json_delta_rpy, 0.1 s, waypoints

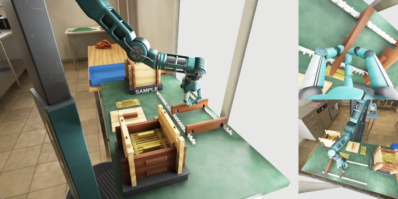R 437 -325 65, 11 -5 -99, -44 -90 0, 7, tips 0 -21 152, 6 4 149, -6 4 148. Base. Camera -263 -769 562, 58 64 -50, 73 -68 -2

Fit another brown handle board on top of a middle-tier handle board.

{"arm": {"position": {"x": -20.8, "y": -7.2, "z": 37.1}, "rotation": {"roll": -8.8, "pitch": -0.2, "yaw": 8.9}, "grip": 0.00, "thumb": {"thumb_x": 0.0, "thumb_y": 28.0, "thumb_z": -16.7}, "index": {"index_x": -13.0, "index_y": -8.0, "index_z": -9.0}, "middle": {"middle_x": 14.0, "middle_y": -7.4, "middle_z": -10.2}}, "base": {"forward": -0.2, "left": 0.1, "turn_left": 0.0}}
